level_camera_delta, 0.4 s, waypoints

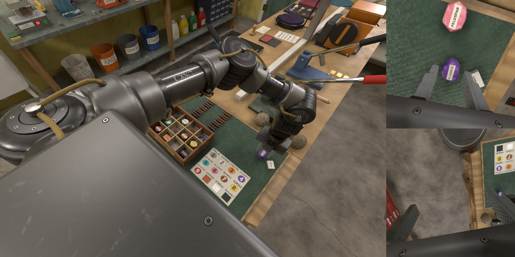R 340 271 -7, 0 100 0, -74 0 67, 110. L 301 635 321, 0 100 0, 74 0 -68, 40. Base. Head 42 55. Camera 686, 0 82 57, 100 0 0

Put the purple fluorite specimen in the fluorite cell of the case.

R500500499 L500514500500500499500 B500500500
